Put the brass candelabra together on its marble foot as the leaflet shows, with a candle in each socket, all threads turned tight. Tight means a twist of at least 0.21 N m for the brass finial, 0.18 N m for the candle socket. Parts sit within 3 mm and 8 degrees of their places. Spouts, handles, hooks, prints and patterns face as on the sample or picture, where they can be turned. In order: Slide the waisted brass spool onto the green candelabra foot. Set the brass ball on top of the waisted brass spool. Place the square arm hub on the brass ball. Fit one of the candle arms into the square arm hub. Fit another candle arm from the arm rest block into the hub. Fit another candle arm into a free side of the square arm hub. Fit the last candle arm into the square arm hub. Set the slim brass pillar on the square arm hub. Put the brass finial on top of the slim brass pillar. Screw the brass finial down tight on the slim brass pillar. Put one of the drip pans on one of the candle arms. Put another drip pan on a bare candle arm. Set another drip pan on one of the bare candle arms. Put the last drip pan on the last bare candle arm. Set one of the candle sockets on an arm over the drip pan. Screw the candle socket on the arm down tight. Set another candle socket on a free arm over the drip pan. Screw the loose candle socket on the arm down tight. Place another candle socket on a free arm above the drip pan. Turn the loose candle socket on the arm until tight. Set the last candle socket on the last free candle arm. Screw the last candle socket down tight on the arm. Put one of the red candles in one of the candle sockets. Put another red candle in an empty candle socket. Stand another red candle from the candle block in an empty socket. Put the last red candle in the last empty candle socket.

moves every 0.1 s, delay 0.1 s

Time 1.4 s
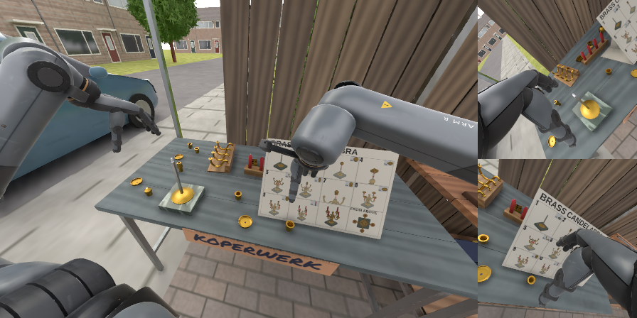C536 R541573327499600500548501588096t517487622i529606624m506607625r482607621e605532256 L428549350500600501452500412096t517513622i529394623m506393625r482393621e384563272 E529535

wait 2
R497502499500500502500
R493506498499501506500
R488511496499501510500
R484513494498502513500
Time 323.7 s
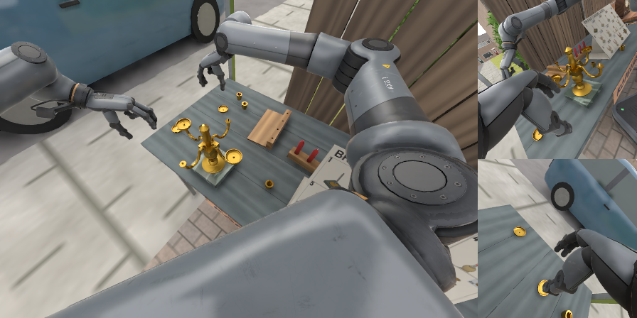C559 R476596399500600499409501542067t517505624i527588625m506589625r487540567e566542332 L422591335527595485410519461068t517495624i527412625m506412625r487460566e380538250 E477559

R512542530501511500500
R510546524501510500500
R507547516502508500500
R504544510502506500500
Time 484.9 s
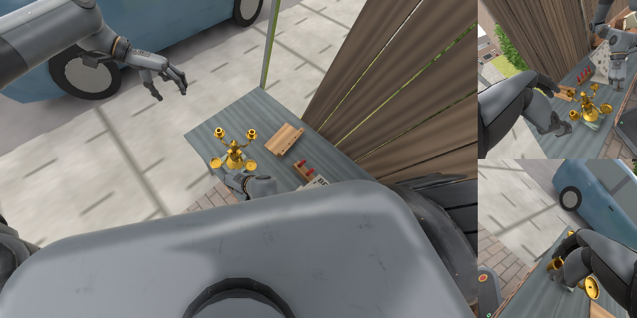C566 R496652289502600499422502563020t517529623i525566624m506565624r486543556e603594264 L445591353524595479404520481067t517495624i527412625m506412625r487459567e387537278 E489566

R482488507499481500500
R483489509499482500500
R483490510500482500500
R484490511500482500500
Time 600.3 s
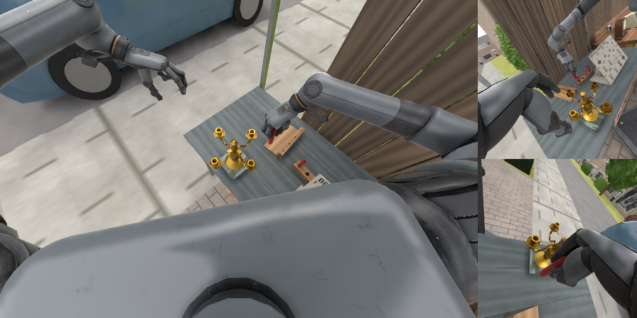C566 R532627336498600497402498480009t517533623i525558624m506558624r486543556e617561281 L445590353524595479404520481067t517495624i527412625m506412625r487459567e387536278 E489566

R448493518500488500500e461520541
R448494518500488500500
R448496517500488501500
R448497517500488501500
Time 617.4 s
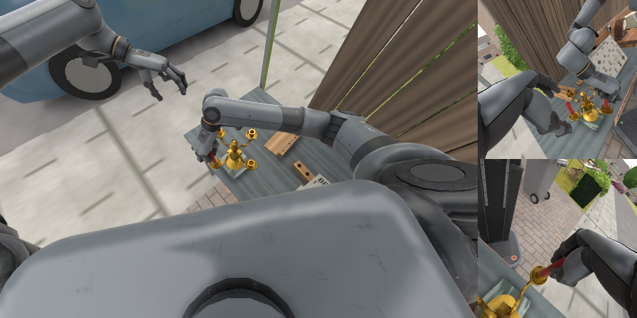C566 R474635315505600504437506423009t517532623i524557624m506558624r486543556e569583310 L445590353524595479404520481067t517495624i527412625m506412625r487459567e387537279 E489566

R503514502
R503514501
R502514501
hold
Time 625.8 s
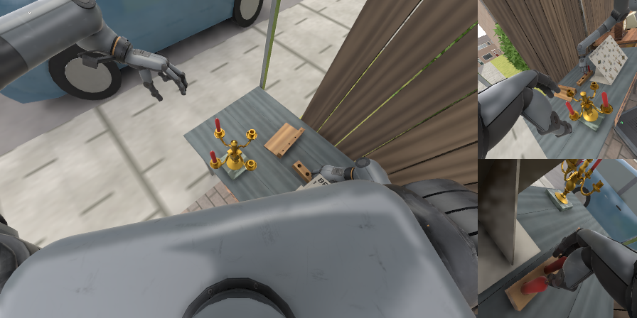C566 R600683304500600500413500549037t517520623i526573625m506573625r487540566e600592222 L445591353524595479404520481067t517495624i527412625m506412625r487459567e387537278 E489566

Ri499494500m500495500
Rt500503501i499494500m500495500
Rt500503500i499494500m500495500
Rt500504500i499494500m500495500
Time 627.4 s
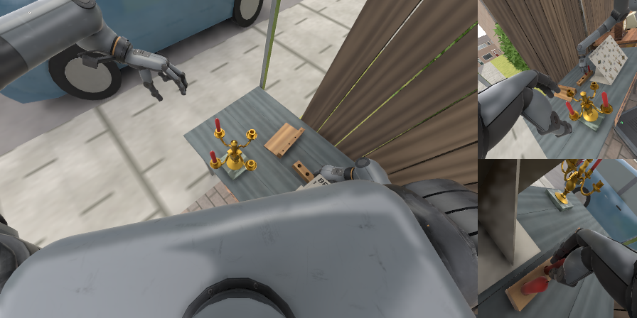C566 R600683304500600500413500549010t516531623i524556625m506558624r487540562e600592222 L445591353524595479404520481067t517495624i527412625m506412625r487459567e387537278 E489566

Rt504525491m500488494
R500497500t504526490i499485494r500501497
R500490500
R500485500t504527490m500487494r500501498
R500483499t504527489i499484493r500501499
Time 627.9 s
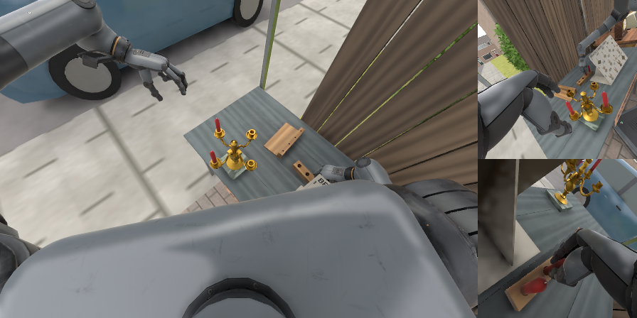C566 R600681304500600500413500549009t516531623i524556625m506558624r487541558e601591221 L445591353524595479404520481067t517495624i527412625m506412625r487459567e387537278 E489566

R501483500t504528489m500487493r500501499
R500484500t504529488m500486493r500501499
R500489500500500501500t505529488i499484493
R500495500t505530488
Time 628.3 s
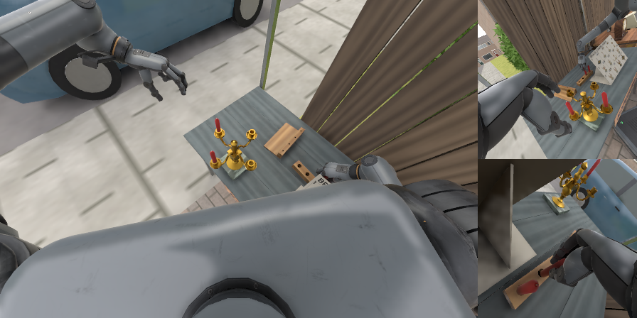C566 R600674304500600500413500549009t516531623i524555625m506558624r486542557e602588219 L445591353524595479404520481067t517495624i527412625m506412625r487459567e387537278 E489566

Ri499483493
Rt505531487m500485492
Ri499483492
R498493502
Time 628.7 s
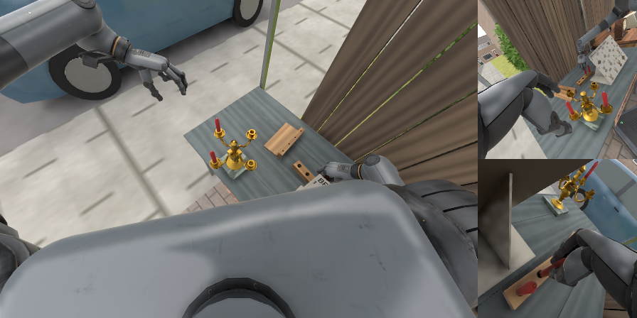C566 R600673303499600500413499549009t516531623i524555625m506558624r486543556e602588218 L445591353524595479404520481067t517495624i527412625m506412625r487459567e387537278 E489566

R494480506500499500500
R489468511500497500500
R482460517500494500500
R475457521500493500500
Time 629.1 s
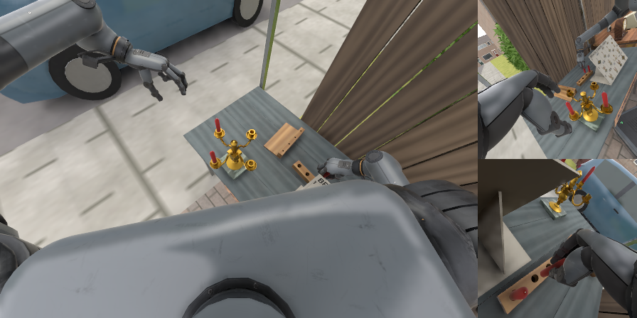C566 R598666306499600500412499547009t516531623i524555625m506558624r486543556e604586218 L445591353524595479404520481067t517495624i527412625m506412625r487459567e387537278 E489566

R471458523500492501500
R467461524499491501500
R465464526499489501500
R462468526500488500500
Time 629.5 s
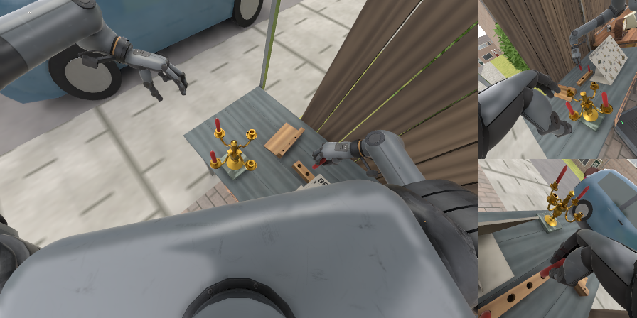C566 R586648316499600500407499536009t516531623i524555625m506558624r486543556e609584224 L445591353524595479404520481067t517495624i527412625m506412625r487459567e387537278 E489566

R460471527500488500500
R458474527500488501500
R456477527500487501500
R454480526499486501500
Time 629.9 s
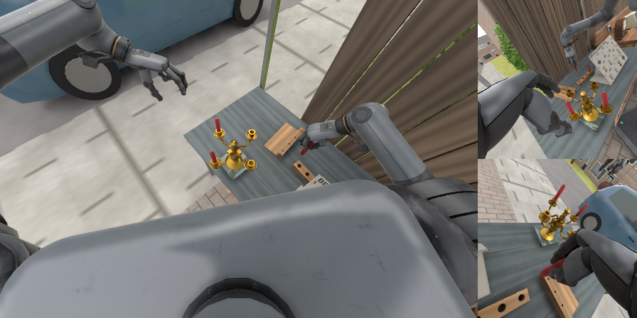C566 R569635327499600499402499519009t516531623i524555625m506558624r486543556e612585241 L445591353524595479404520481067t517495624i527412625m506412625r487459567e387537278 E489566

R453482526499486501500
R453485527500486501500
R452487527500485501500
R451490526500483500500
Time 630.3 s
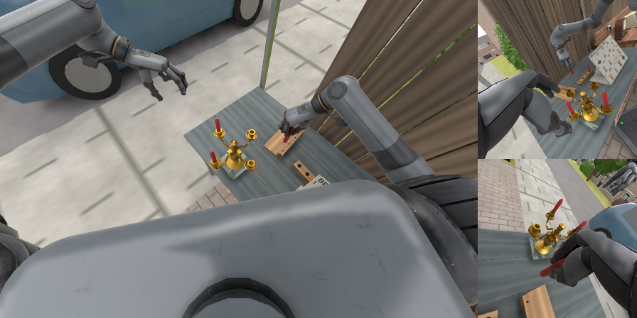C566 R549627339499600498400499498009t516531623i524555625m506558624r486543556e610587264 L445591353524595479404520481067t517495624i527412625m506412625r487459567e387537278 E489566

R450492525500482500500
R451496523500482501500
R454499520500482501500
R463504513500482500500
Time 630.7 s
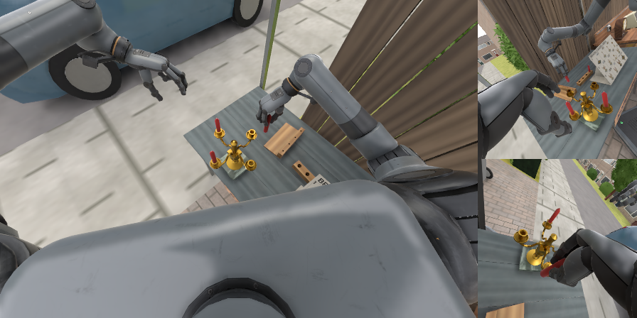C566 R528625349499600496404498472009t516531623i524555625m506558624r486543556e597588288 L445591353524595479404520481067t517495624i527412625m506412625r487459567e387537278 E489566

R478508504500484500500
R490508498500488501500
R498504497
R501501499500499500500
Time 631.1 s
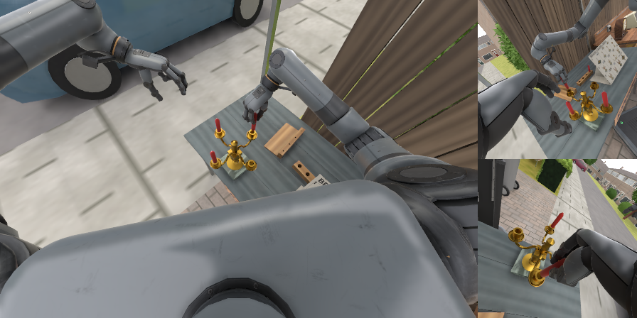C566 R517627352500600495413498450009t516531623i524555625m506558624r486543556e587587298 L445591352524595479404520481067t517495624i527412625m506412625r487459567e388537278 E489566

hold
hold
R500507501
R500514501501500501500
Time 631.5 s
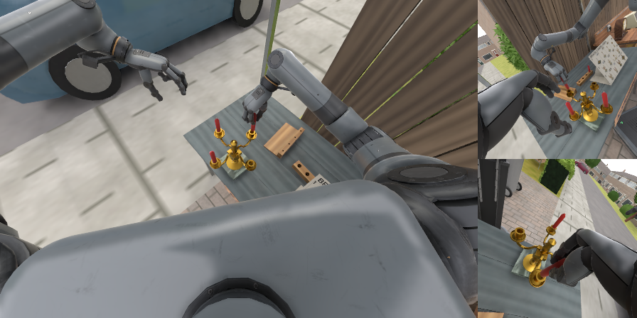C566 R517628352500600495414498449009t516531623i524555625m506558624r486543556e586587298 L445591353524595479404520481067t517495624i527412625m506412625r487459567e387537278 E489566

R501515500501500502500t506531487
R502511499500500502500
R503508500500500503500
R503507500500500503500
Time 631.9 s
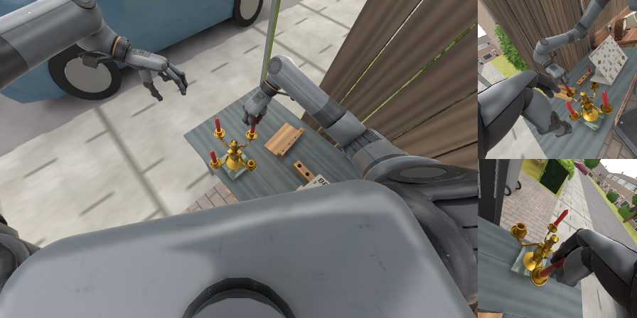C566 R517633352498600496414496449009t517531623i524555625m506558624r486543556e586589297 L445591353524595479404520481067t517495624i527412625m506412625r487459567e387537278 E489566

R503509499499500502500
R501511499
R501513499
R501515499
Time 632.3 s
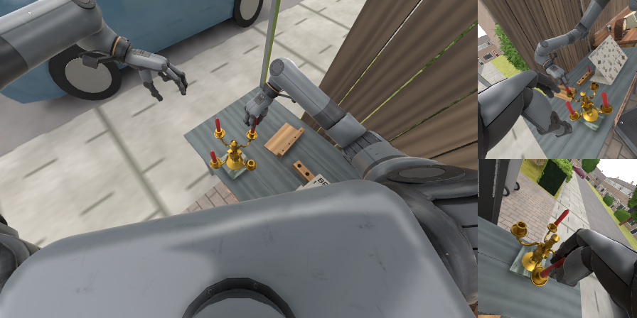C566 R518635353495600496414493449009t517532623i524555625m506558624r486543556e586589297 L445591353524595479404520481067t517495624i527412625m506412625r487459567e387537279 E489566

R500515499
R500514499
R501512499
R501509499
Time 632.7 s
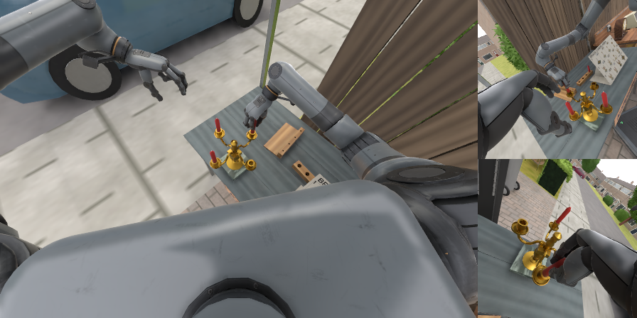C566 R518638353495600496414493449009t517531623i524555625m506558624r486543556e585590296 L445591353524595479404520481067t517495624i527412625m506412625r487459567e387537278 E489566

hold
hold
R499503498501500498500
R497500496502500497500
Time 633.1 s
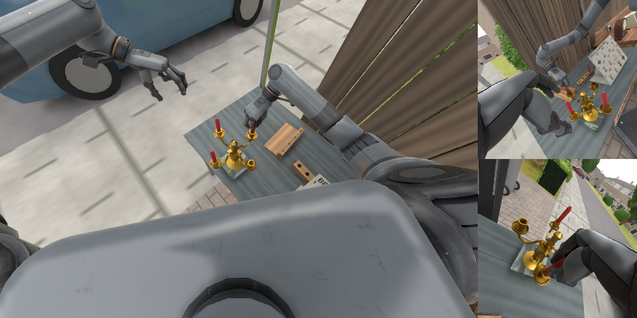C566 R518639353495600496414494449009t517531623i524555625m506558624r486543556e585590296 L445591353524595479404520481067t517495624i527412625m506412625r487459567e387537278 E489566

R497498496503500496500
R497497496502500496500
R498498497
R499499498501500499500
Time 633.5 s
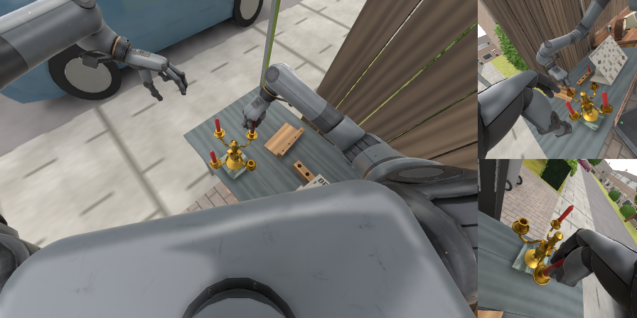C566 R517637351500600500414500449009t517531623i524555625m506558624r486543556e586590295 L445591353524595479404520481067t517495624i527412625m506412625r487459567e387537278 E489566

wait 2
Rt503524491i499487495m500489495
Rt501509498i500496499m500496499
Rt500499500i500501500m500501500
Rt500499500
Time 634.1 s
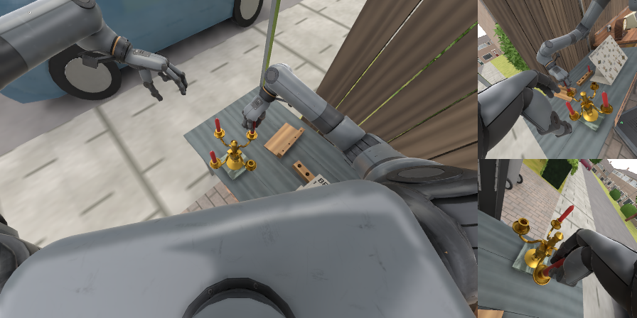C566 R517637351500600501414501449010t517531623i524556625m506558624r486543556e587590295 L445591353524595479404520481067t517495624i527412625m506412625r487459567e387537278 E489566

Rt500499499i500501499m500502499
Rt500499500i500502500m500502500
Rt500496500i501507500m500506500r500499502
Rt500490500i501514500m500511500r500499505
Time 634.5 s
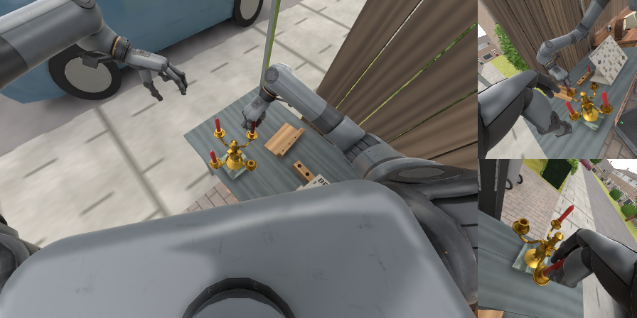C566 R517637351500600501414501449015t517528623i524558625m506560624r486543556e587590295 L445591353524595479404520481067t517495624i527412625m506412625r487459567e387537278 E489566

Rt500490500i501514500m500511500r500499505
Rt500495500m500508500r500499506
Rt501500500r500499505
Rt500502500r500499504
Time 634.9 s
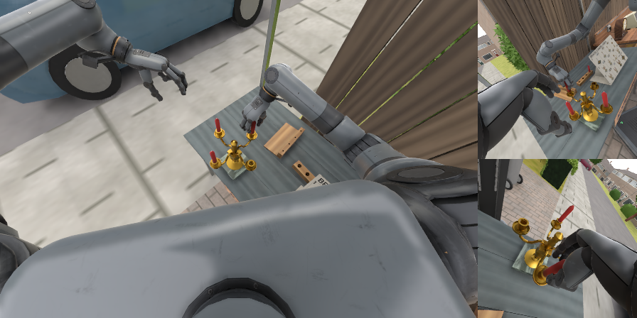C566 R517637351500600501414501449037t517519624i526572625m506572624r487541562e587590295 L445591353524595479404520481067t517495624i527412625m506412625r487459567e387537278 E489566

Rr500500503
hold
Rr500500501
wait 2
R500491500
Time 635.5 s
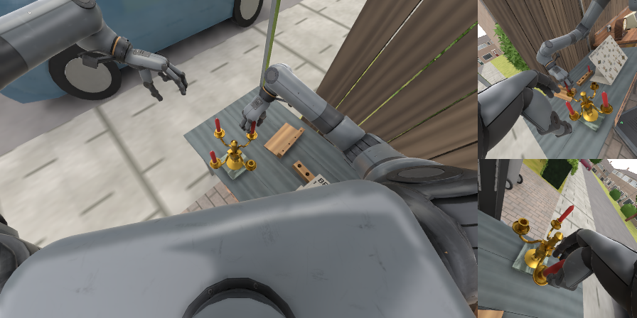C566 R517637351500600501414501449037t517520624i526573625m506573624r487540567e587590295 L445591353524595479404520481067t517495624i527412625m506412625r487459567e387537278 E489566

R500481500
R500473500
R500469499
R503466498499498500500
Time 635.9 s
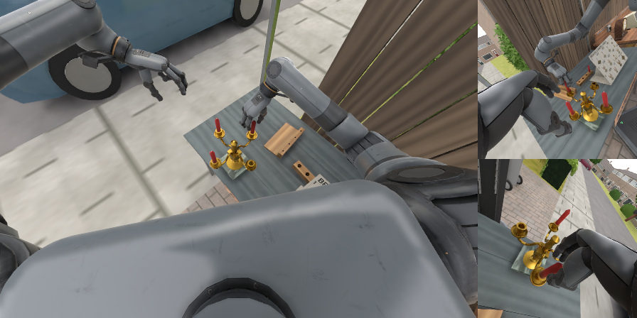C566 R517630351500600501414501449037t517520624i526573625m506573624r487540567e588588296 L445591353524595479404520481067t517495624i527412625m506412625r487459567e387537278 E489566

R508465495499496500500
R521469487499494500500
R534475479500492500500e528487488
R542482473500490500500e536482481
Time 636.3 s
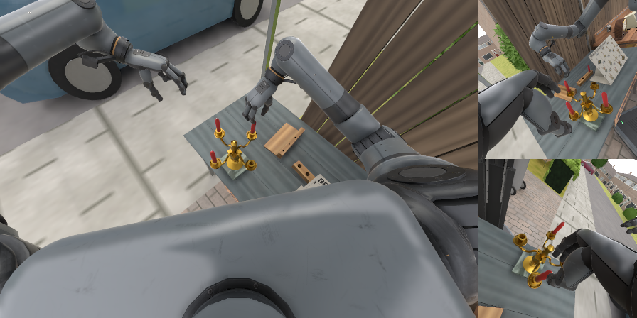C566 R521616348500600500417501444037t517520624i526573625m506573624r487540567e592584296 L445591352524595479404520481067t517495624i527412625m506412625r487459567e388537278 E489566

R546489471499490500500e537480477
R546494471499491500500e539474474
R546498472499491500500e536474471
R546501472499491500500e530478467
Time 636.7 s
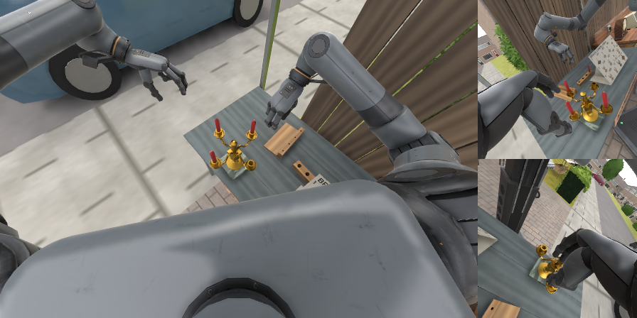C566 R539610337500600501425501433037t517520624i526573625m506573624r487540567e608575287 L445591353524595479404520481067t517495624i527412625m506412625r487459567e387537278 E489566

R546505471499491500500e528473466
R546507471499492500500e526466467
R546509471499492499500e521468467
R545512472499492499500
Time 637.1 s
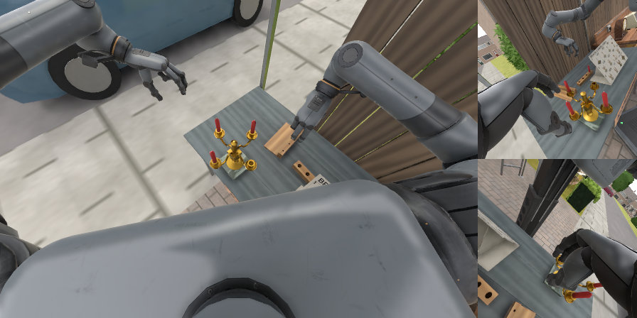C566 R559611324499600501434500425037t517520624i526573625m506573624r487540567e620563272 L445590353524595479404520481067t517495624i527412625m506412625r487459567e387536278 E489566

R544515473499492500500
R543518473499492500500
R543521473499492499500
R542525474500492499500
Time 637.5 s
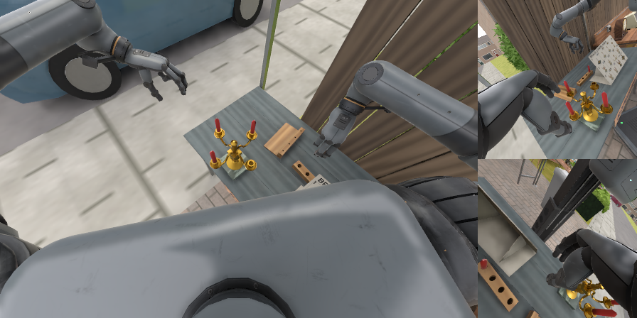C566 R577618313499600500444500417037t517520624i526573625m506573624r487540567e625555258 L445591353524595479404520481067t517495624i527412625m506412625r487459567e387537278 E489566

R540528475500492499500
R537532477499492499500
R535536478499493499500
R532540481500493499500
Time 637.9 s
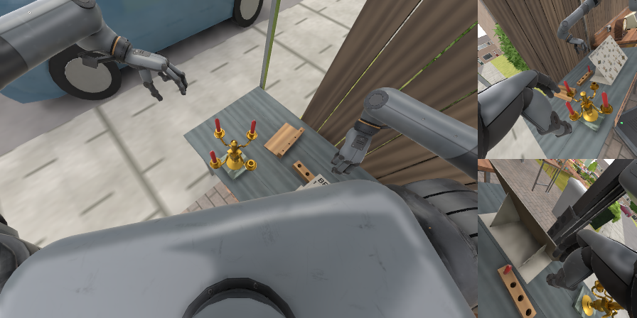C566 R594629302500600500454500411037t517520624i526573625m506573624r487540567e626554247 L445591353524595479404520481067t517495624i527412625m506412625r487459567e387537278 E489566

R527544483500494500500
R522547486500495500500
R518548489500495499500
R511545493501495499500
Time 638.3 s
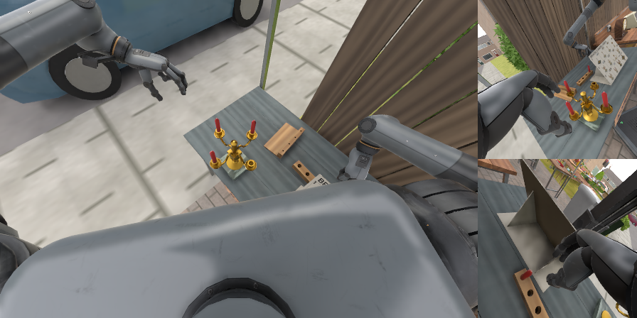C566 R606648295499600499462499408037t517520624i526573625m506573624r487540567e625559244 L445591353524595479404520481067t517495624i527412625m506412625r487459567e387537278 E489566

R506540496501497499500
R503529498500498499500
R501518499
R500508499
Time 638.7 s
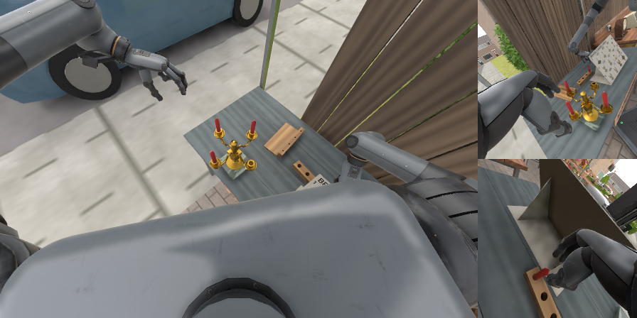C566 R609665292500600499467499406037t517520624i526573625m506573624r487540567e623567246 L445591353524595479404520481067t517495624i527412625m506412625r487459567e387536278 E489566

hold
hold
hold
hold
R500510501501500501500
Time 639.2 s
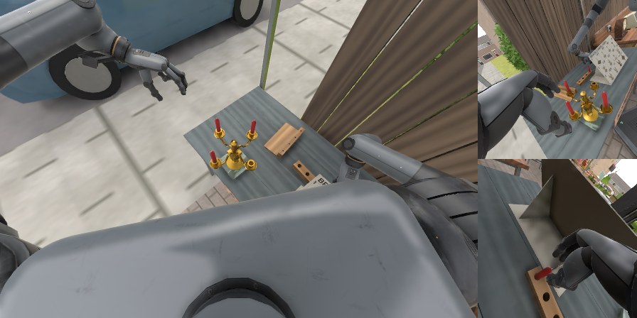C566 R610667292500600499467500406037t517520624i526573625m506573624r487540567e622569247 L445591353524595479404520481067t517495624i527412625m506412625r487459567e387537278 E489566

R500521502
R499527501
R499528501
R500526500
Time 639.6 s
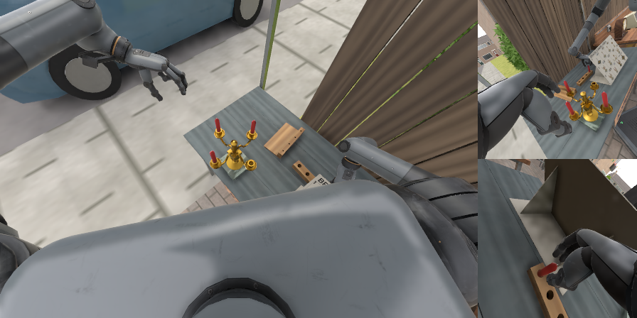C566 R609674293499600500467500406037t517520624i526573625m506573624r487540567e620574248 L445591353524595479404520481067t517495624i527412625m506412625r487459567e387537278 E489566

R500521500
R500512500
hold
R500500500
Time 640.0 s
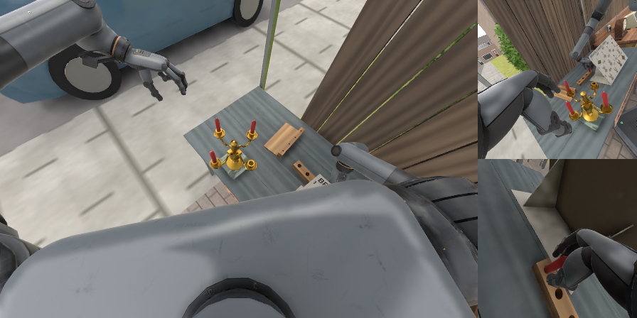C566 R609683293499600500467500406037t517520624i526573625m506573624r487540567e617579250 L445591353524595479404520481067t517495624i527412625m506412625r487459567e387536278 E489566

hold
Rt500503500i500496500m500498500
Rt500505500i499494500m500496500
Rt500505500i499494500m500496500
Rt500505500i499494500m500496500
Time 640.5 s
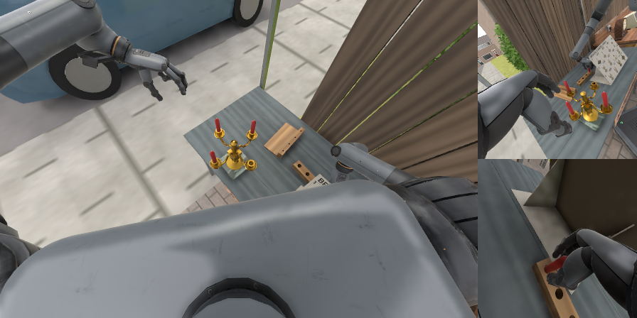C566 R609683293499600500467500406032t517523624i526570625m506571624r487540567e617579250 L445591353524595479404520481067t517495624i527412625m506412625r487459567e387536278 E489566

Rt500504500i499494500m500496500
Rt500504500i499493499m500496500
Rt500504500i499493499m500496500
Rt500504500i499494500m500496500
